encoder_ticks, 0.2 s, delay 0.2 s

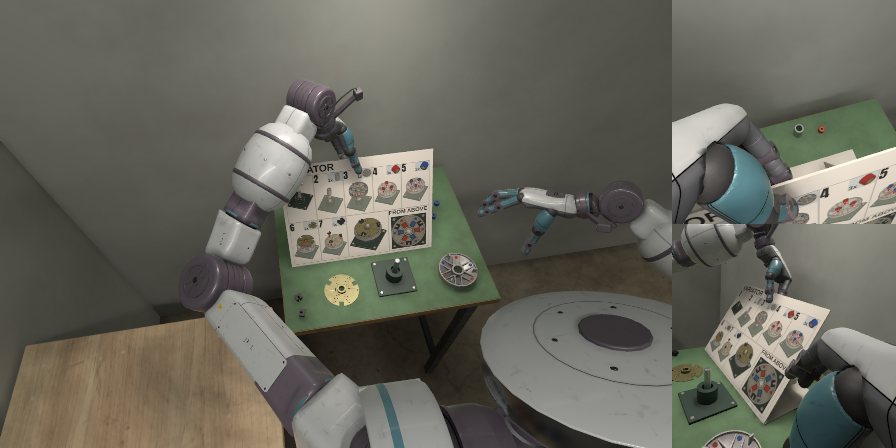R joints 49 74 -19 125 107 -47 -3, 569 -223 181, -8 50 -86, 74 60 28, 119, tips 21 -14 152, 30 130 154, 6 130 154. L joints 99 38 -49 90 80 -98 60, 780 132 246, -44 -42 -79, -87 -3 49, 0, tips 22 -47 154, 30 -67 155, 6 -68 154. Torso joints 426. Base. Camera 45 285 1029, 58 -8 -81, -13 -99 0
2607,2891,1829,3474,3263,1510,2018,119,21,-14,152,30,130,154,6,130,154,3180,2475,1490,3068,2957,934,2728,0,22,-47,154,30,-67,155,6,-68,154,426,0,0,2048

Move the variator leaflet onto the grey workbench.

2606,2893,1830,3475,3263,1511,2018,119,21,-14,152,30,130,154,6,130,155,3173,2487,1498,3097,2954,943,2738,0,23,-59,149,30,-59,151,6,-63,153,426,0,0,2048
